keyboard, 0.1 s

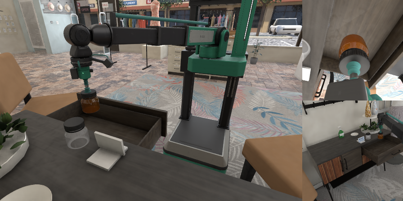R -235 224 559, 0 100 0, -17 0 98, 0. Camera 1094, 0 42 91, 100 1 0

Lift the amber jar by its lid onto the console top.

> a11 f1 s15
